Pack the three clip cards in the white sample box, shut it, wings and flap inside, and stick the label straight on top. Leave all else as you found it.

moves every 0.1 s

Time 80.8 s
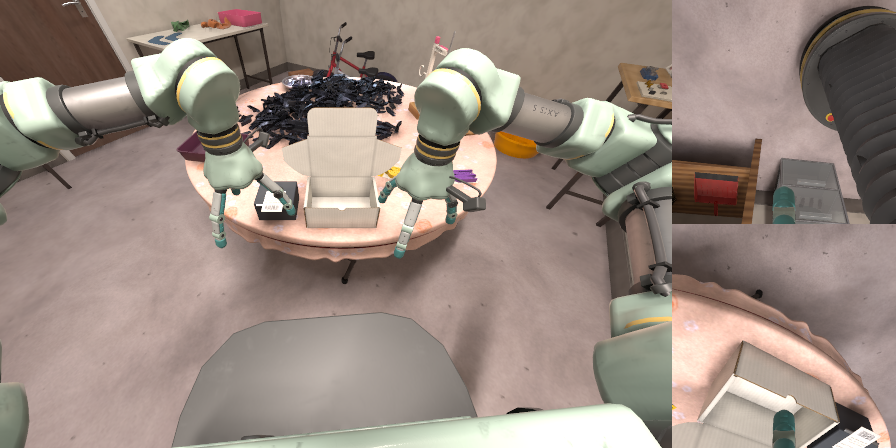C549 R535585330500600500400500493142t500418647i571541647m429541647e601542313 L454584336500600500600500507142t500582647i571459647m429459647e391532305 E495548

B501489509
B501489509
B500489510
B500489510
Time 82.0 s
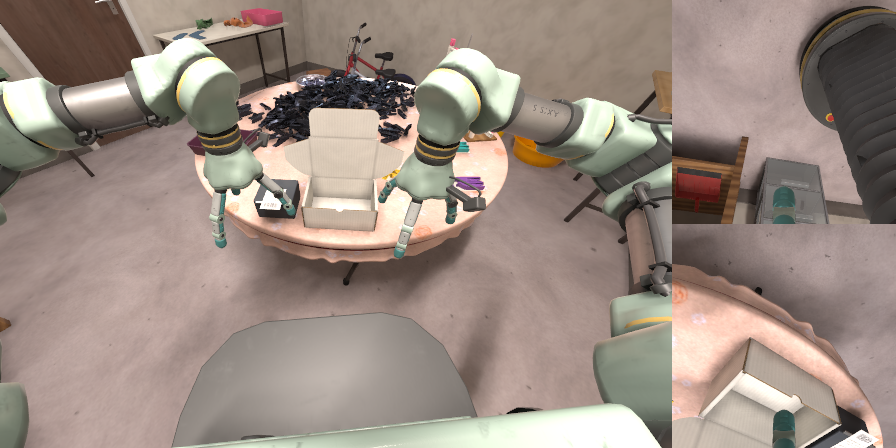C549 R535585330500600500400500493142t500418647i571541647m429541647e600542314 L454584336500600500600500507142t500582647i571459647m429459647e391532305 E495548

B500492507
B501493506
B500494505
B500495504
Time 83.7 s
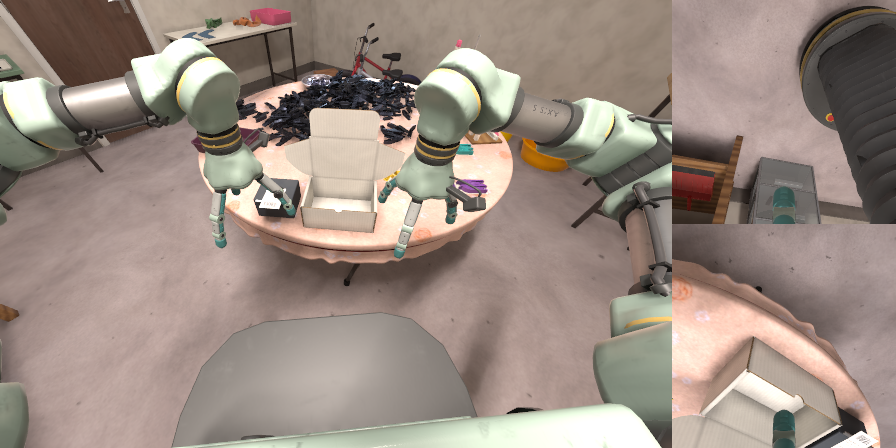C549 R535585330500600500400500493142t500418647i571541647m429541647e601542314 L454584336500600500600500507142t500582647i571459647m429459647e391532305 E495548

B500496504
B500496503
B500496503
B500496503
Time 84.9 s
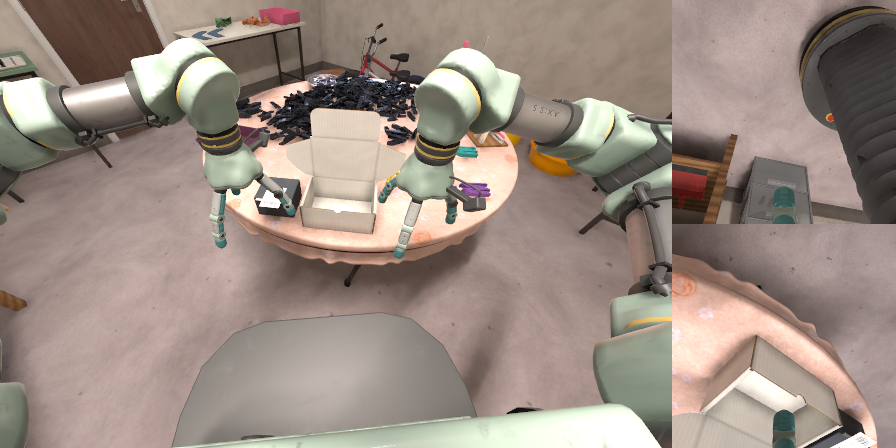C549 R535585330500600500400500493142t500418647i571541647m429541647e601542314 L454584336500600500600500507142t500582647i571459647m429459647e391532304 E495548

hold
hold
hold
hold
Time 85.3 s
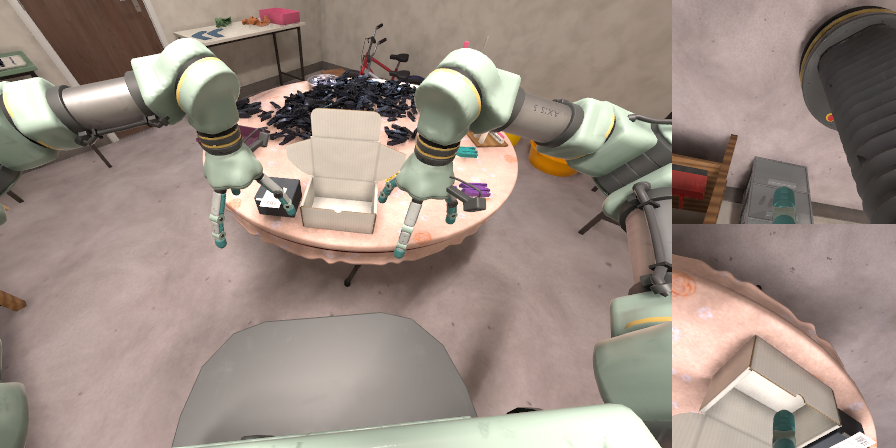C549 R535585330500600500400500493142t500418647i571541647m429541647e601542314 L454584336500600500600500507142t500582647i571459647m429459647e392532305 E495548

hold
hold
hold
hold
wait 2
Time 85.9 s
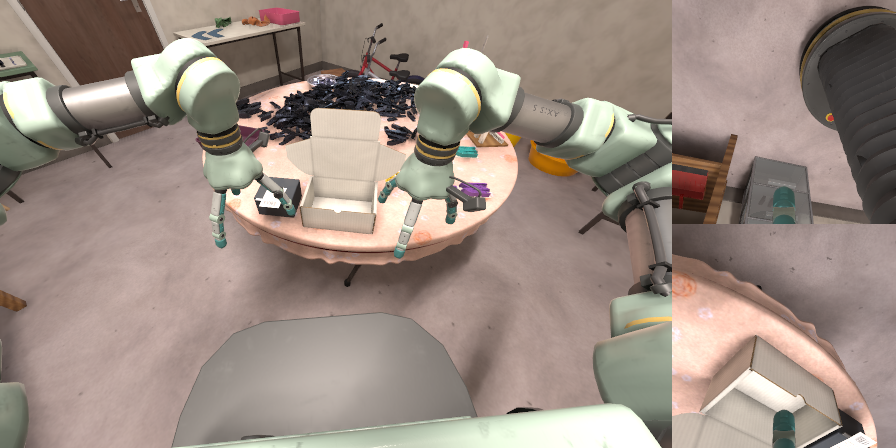C549 R535585330500600500400500493142t500418647i571541647m429541647e601542314 L454584336500600500600500507142t500582647i571459647m429459647e391532305 E495548

hold
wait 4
B500501499
B500503497
B500505496
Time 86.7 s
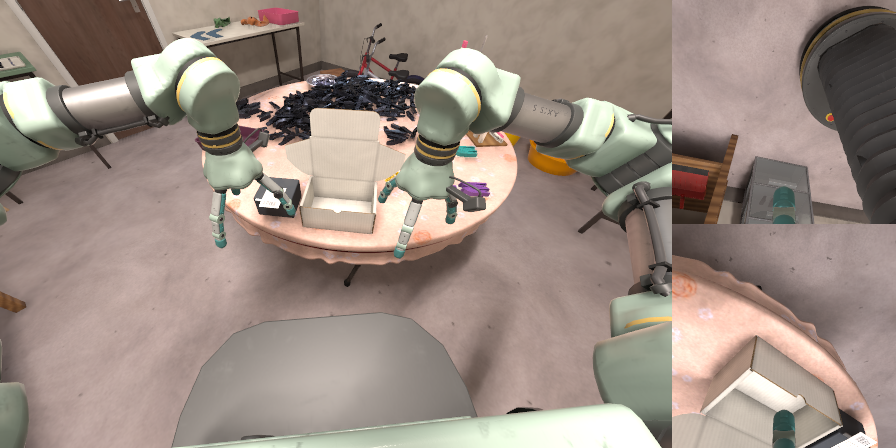C549 R534585330500600500400500493142t500418647i571541647m429541647e600542314 L454584336500600500600500507142t500582647i571459647m429459647e391532304 E495548

B500506495
B500500500
E491502
E469505
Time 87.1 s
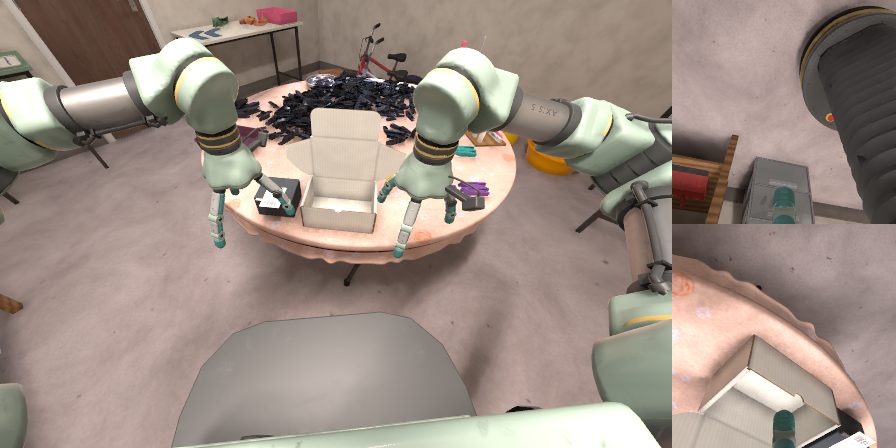C549 R533585331500600500400500492142t500418647i571541647m429541647e600542315 L453584335500600500600500508142t500582647i571459647m429459647e391532303 E495549

E438510
E404516
E373522
E350526
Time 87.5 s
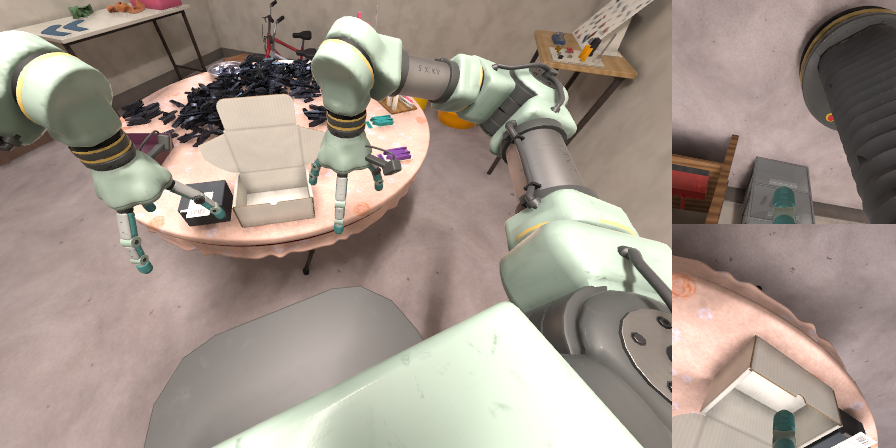C552 R493584339500600500411500455142t500418647i571541647m429541647e561541349 L417583313500600500590500545142t500582647i571459647m429459647e371531260 E473552

E337528
E334528
E342526
E360523
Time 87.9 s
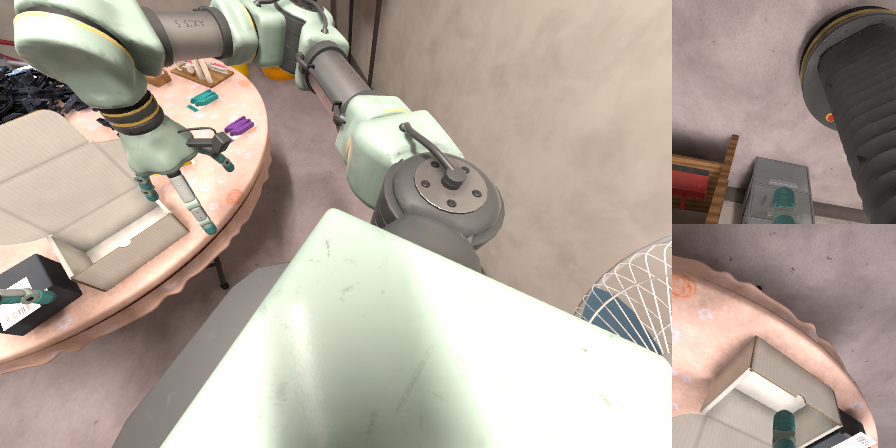C559 R428582316500600500457500410142t500418647i571541647m429541647e475539365 L384581248500600500543500590142t500582647i571459647m429459647e380529178 E435559

E387519
E422513
hold
hold
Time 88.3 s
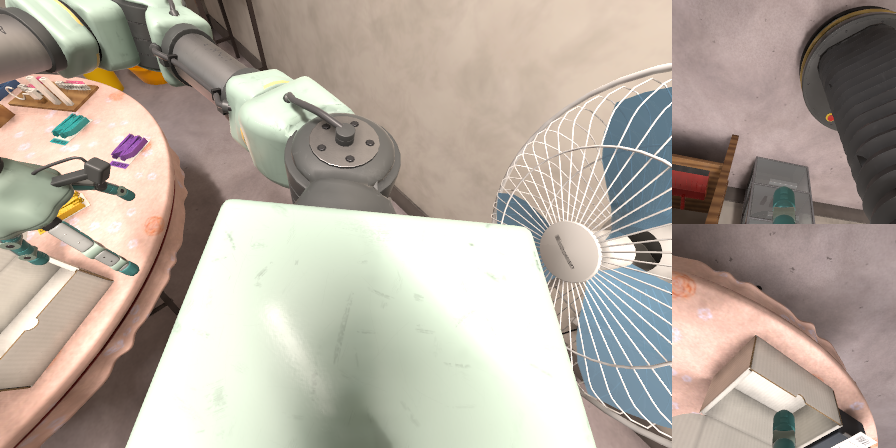C562 R405581290500600500489500401142t500418647i571541647m429541647e433538352 L385580212500600500511500599142t500582647i571459647m429459647e404528145 E416562

hold
hold
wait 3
E505500
E523496
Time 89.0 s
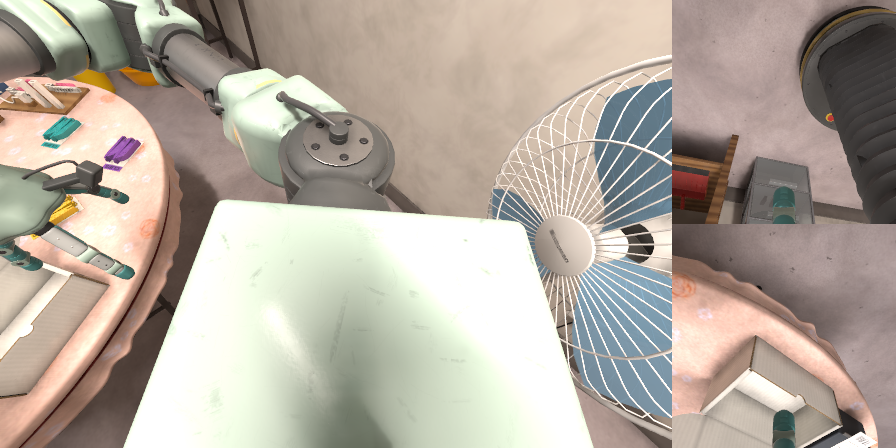C562 R404581289500600500490500400142t500418647i571541647m429541647e432538352 L385580211500600500510500599142t500582647i571459647m429459647e405528144 E415562

E552491
E586484
E618479
E643474
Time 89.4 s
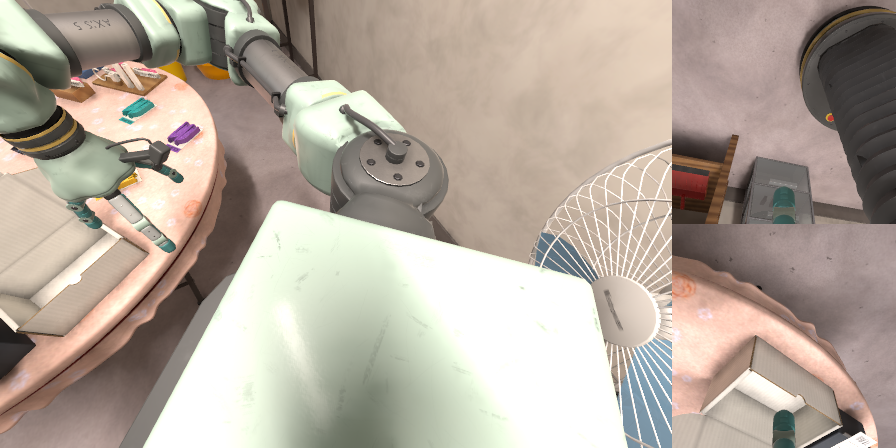C559 R422582311500600500464500407142t500418647i571541647m429541647e466539364 L383581241500600500537500593142t500582647i571459647m429459647e384529171 E431559

E658471
E663470
E656472
E639475
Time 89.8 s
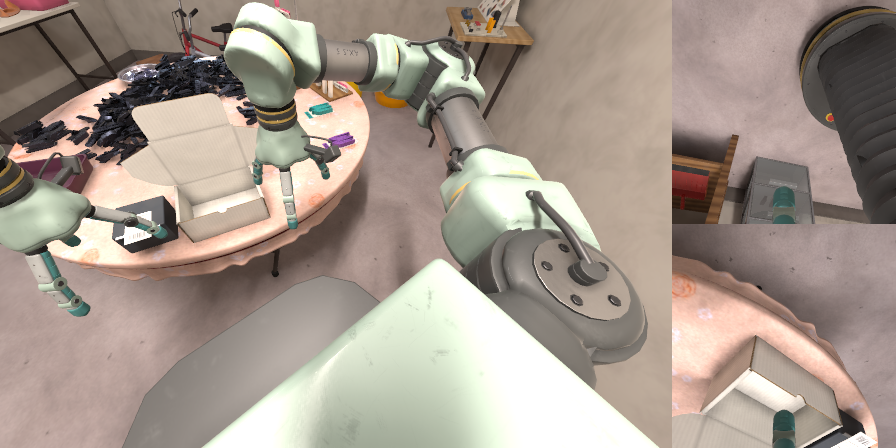C553 R484584338500600500415500448142t500418647i571541647m429541647e550541354 L410583305500600500585500552142t500582647i571459647m429459647e369531249 E468552

E613480
E579486
hold
hold
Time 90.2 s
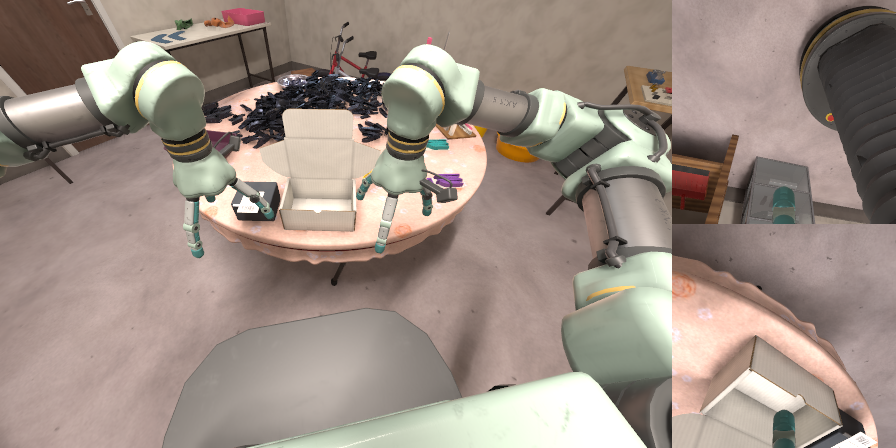C549 R526585333500600500401500485142t500418647i571541647m429541647e594542322 L445584332500600500599500515142t500582647i571459647m429459647e386532296 E491548

hold
hold
hold
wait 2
B502498502
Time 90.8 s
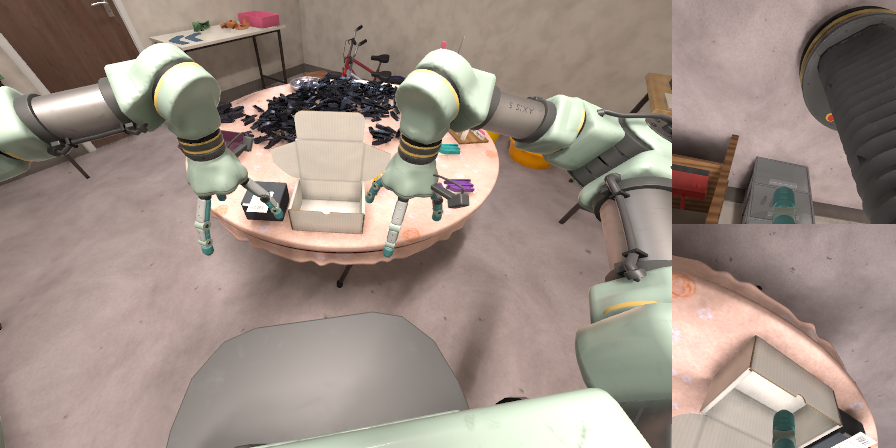C548 R529585332500600500401500487142t500418647i571541647m429541647e596542319 L448584333500600500599500513142t500582647i571459647m429459647e387532298 E492548

B510491507
B521482515
B533472522
B542465528
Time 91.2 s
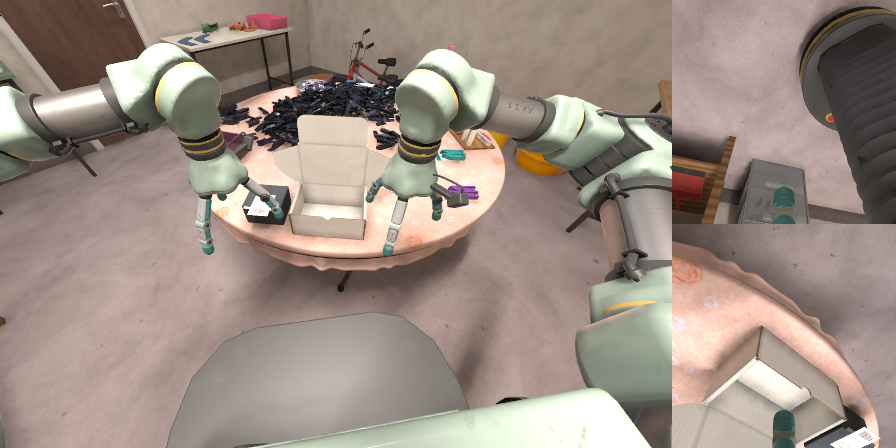C548 R529585333500600500401500487142t500418647i571541647m429541647e597543322 L448584334500600500599500513142t500582647i571459647m429459647e389532301 E492548

B548460532
B549459534
B547461532
B541466528
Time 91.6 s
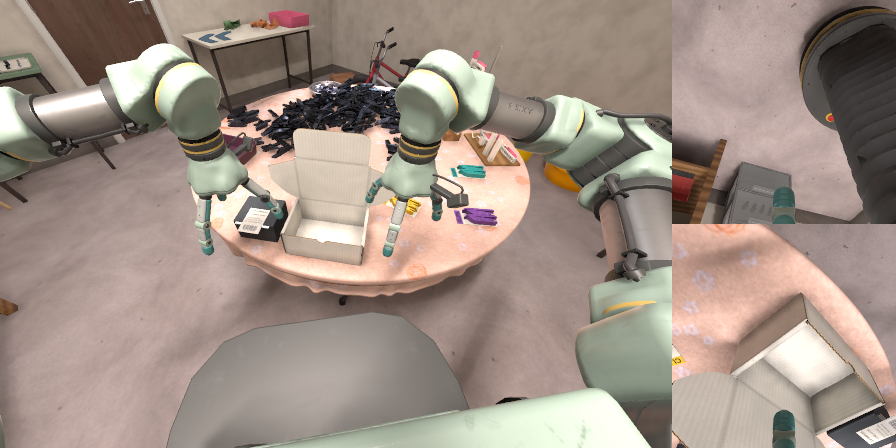C548 R529586332500600499401500487142t500418647i571541647m429541647e595542319 L448584333500600499599500513142t500582647i571459647m429459647e386532298 E492548

B532473522
B521482515
B509491508
B500493507
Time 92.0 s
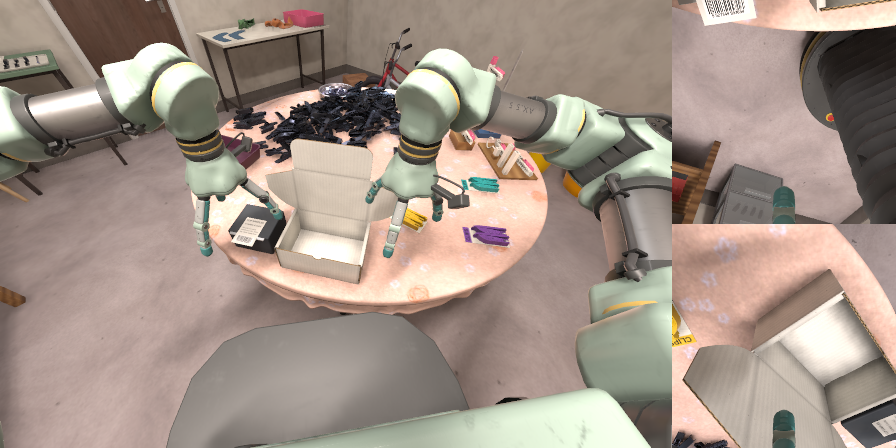C549 R528586331500600499401500487142t500418647i571541647m429541647e595542318 L447584332500600499599500513142t500582647i571459647m429459647e386532296 E492548

B493486515
B489475527
B486464538
B484454546
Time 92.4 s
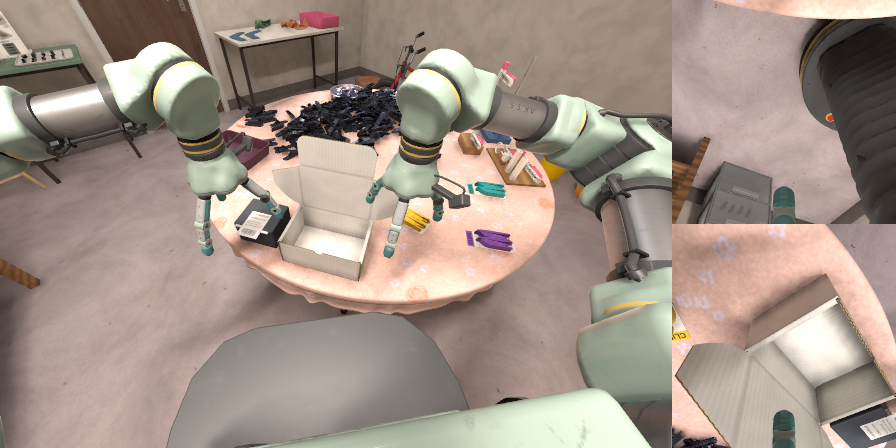C548 R530585332500600500401500487142t500418647i571541647m429541647e598542319 L449584333500600500599500513142t500582647i571459647m429459647e389532299 E492548

B482446555
B480440562
B478435567
B477432570
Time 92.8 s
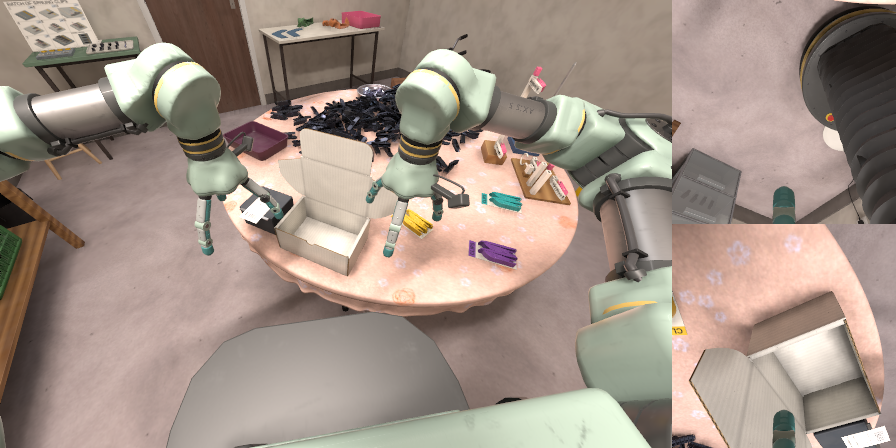C548 R529585332500600500401500487142t500418647i571541647m429541647e596542320 L448584333500600500599500513142t500582647i571459647m429459647e388532298 E492548

B476430572
B477430572
B477432570
B479437566
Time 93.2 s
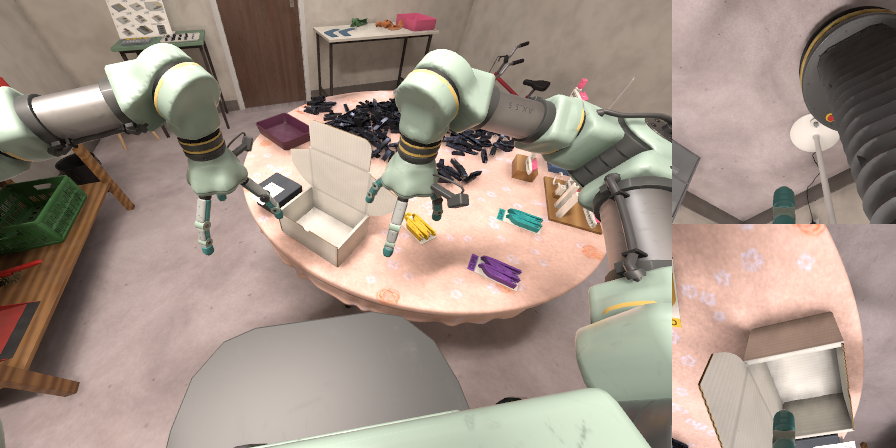C548 R529585333500600500401500487142t500418647i571541647m429541647e595542320 L448584333500600500599500513142t500582647i571459647m429459647e387532299 E492548

B480442560
B483449552
B485458543
B488468534
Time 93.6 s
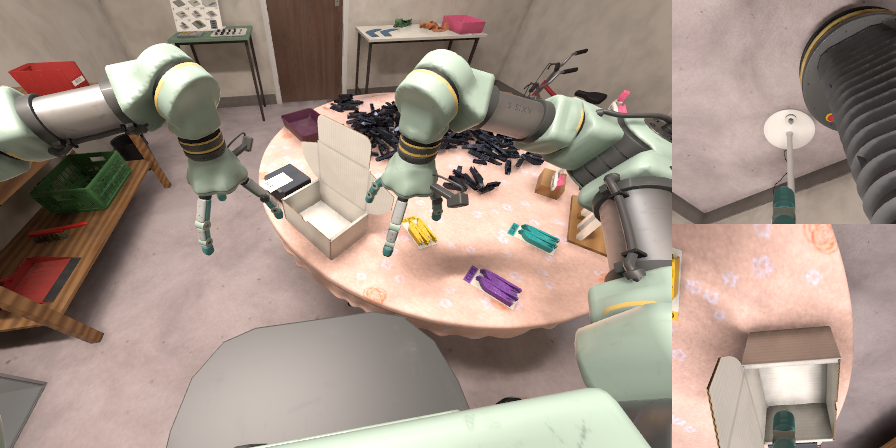C548 R528586333500600500401500487142t500418647i571541647m429541647e595542320 L447584333500600500599500513142t500582647i571459647m429459647e386532299 E492548

B491478523
B496489512
hold
hold
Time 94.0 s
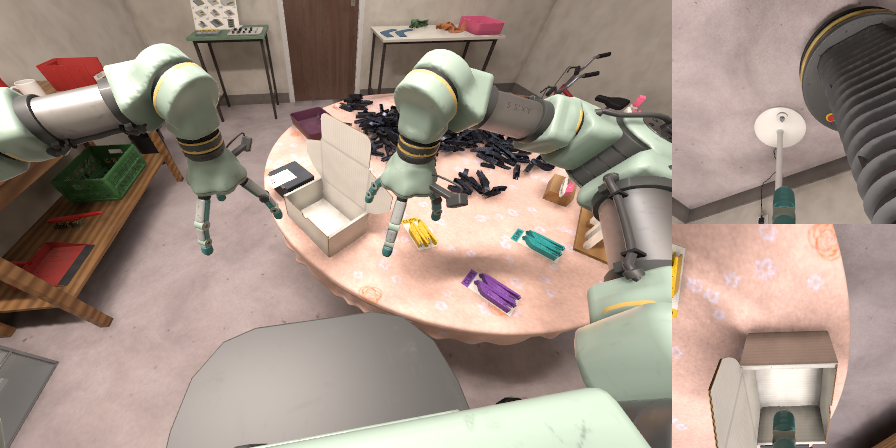C548 R528585333500600500401500487142t500418647i571541647m429541647e594542320 L447584333500600500599500513142t500582647i571459647m429459647e386532299 E492548

hold
hold
hold
hold
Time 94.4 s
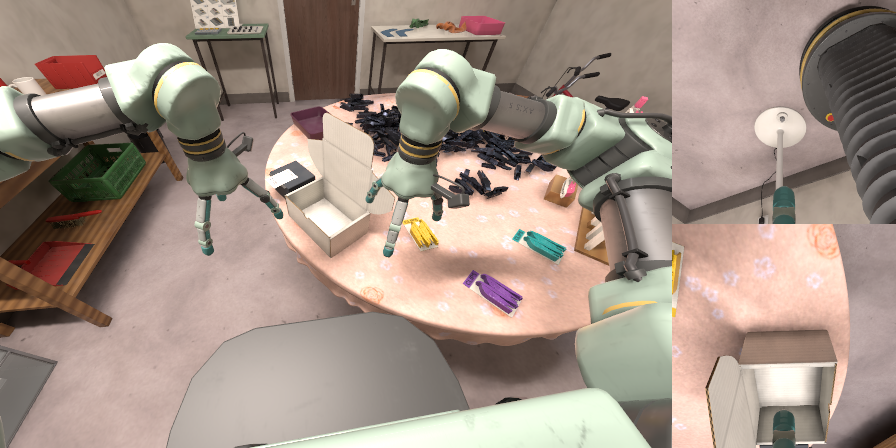C548 R529585332500600500401500487142t500418647i571541647m429541647e596542319 L448584333500600500599500513142t500582647i571459647m429459647e387532298 E492548

hold
hold
R520504499t500506500i495497500m505497500 Lt500495500i496503500m504503500
R541508499t500512500i490494500m510494500
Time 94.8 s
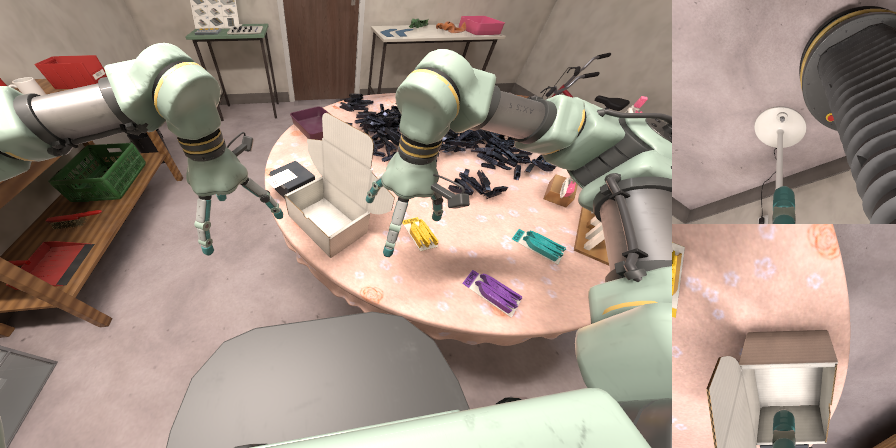C548 R530586332500600500401500487142t500419647i570540647m430540647e597542319 L448584333500600500599500513142t500581647i570460647m430460647e387532298 E492548

R561511499500501500500t500511500i490494500m510494500 Lt500495500i496502500m504502500
R565511500500501500500t500509499i491495499m509495499 Lt500496500i496502500m504502500
R566510503501504499500t500506500i491495500m509495500 Li496502500m504502500
R565508506501505499500t500505500i491495500m509495500 Lt500497500i496502500m504502500
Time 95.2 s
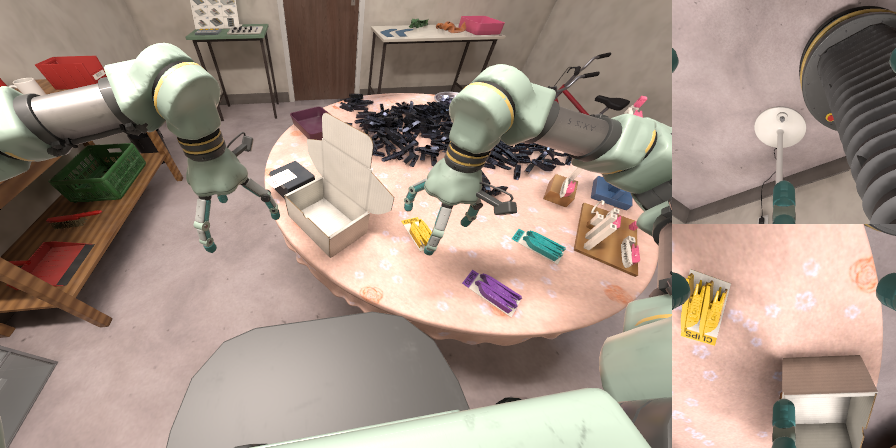C548 R551590333500600500401500489117t500433647i557533647m443533647e614545305 L448584333500600500599500513132t500574647i564463647m436463647e387532298 E492548

R565506509501507499500t500506500i496498500m504498500 Lt500497500i496502500m504502500
R565506511501507499500t500507500i496498500m504498500 Lt500497500i496502500m504502500
R564506513501507499500t500500501i495497500m505497500 Lt500497500
R564507514501507498500t500511501i479488499m521488499 Lt500497500i497502500m503502500
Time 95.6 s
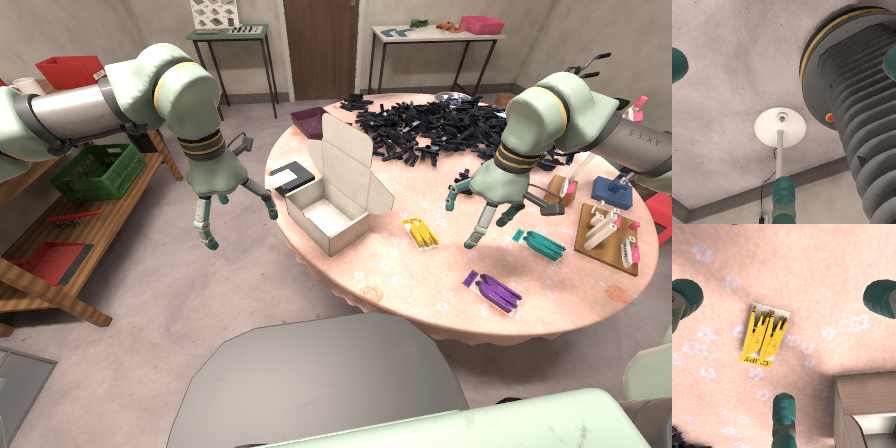C548 R574593336500600501400500497103t500439647i551529647m449529647e626546290 L448584333500600500599500513123t500571647i560466647m440466647e387532298 E492548

R563508515501507498500t500502500i499500500m501500500 Lt500497500i496502500m504502500
R563511516502507498500i501500500m499500500 Lt500497500
R562514517502507499500t500498499i510506500m490506500 Lt500497500i496502500m504502500
R561516517502507499500 Lt500497500i496502500m504502500
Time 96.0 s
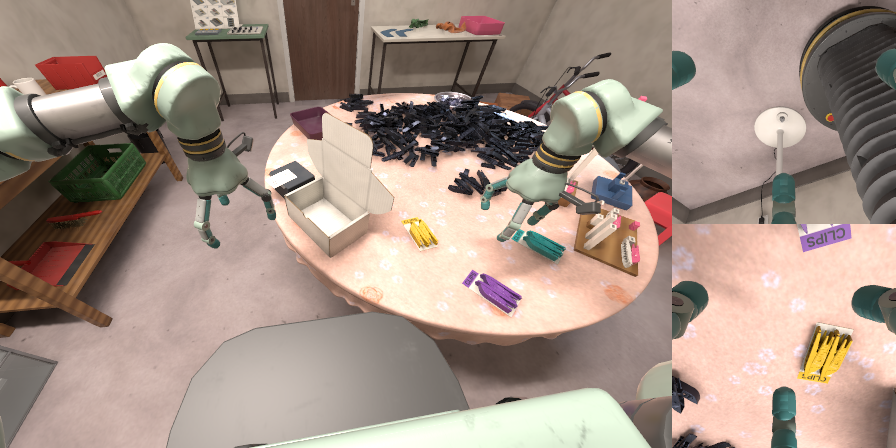C548 R596597342502600502400502505095t500442647i547527647m453527647e632547281 L448584333500600500599500513114t500567647i556468647m444468647e387532298 E492548

R560518517501507499500 Lt500497500i496502500m504502500
R559520516501507498500 Lt500497500i496502500m504502500
R558523516501507498500 Lt500496500i496502500m504502500
R558525515502507498500 Lt500496500i496502500m504502500
